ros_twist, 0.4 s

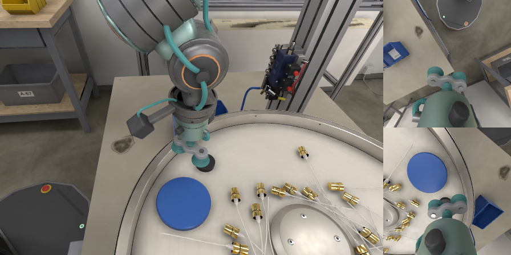R 343 -610 279, 1 0 -100, 1 100 0, 40. L 458 -36 445, 0 0 -100, 0 100 0, 40. Camera 136 -751 594, 59 40 -70, 60 -80 4

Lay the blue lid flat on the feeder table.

right_twist: {linear: {x: -0.142, y: -0.079, z: -0.008}, angular: {x: 0.00, y: 0.00, z: 0.00}}
right_gripper: {position: 0.040}
left_twist: {linear: {x: 0.000, y: 0.000, z: 0.000}, angular: {x: 0.00, y: 0.00, z: 0.00}}
left_gripper: {position: 0.040}
